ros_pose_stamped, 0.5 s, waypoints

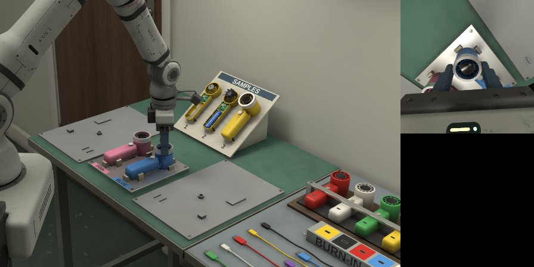R 408 -377 69, 0 0 -100, -100 -9 0, 51. Base. Camera -1230 -451 942, 89 -1 -45, 0 -100 2
pose: {position: {x: 0.4085, y: -0.3768, z: 0.0690}, orientation: {x: 0.738, y: -0.675, z: 0.000, w: 0.002}}
gripper: {position: 0.0514}
base: {forward: 0.0000, left: 0.0000, turn_left: 0.000}

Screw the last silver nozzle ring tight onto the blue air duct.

pose: {position: {x: 0.4082, y: -0.3767, z: 0.0674}, orientation: {x: 0.270, y: -0.963, z: -0.001, w: 0.000}}
gripper: {position: 0.0485}
base: {forward: -0.0001, left: 0.0000, turn_left: 0.000}
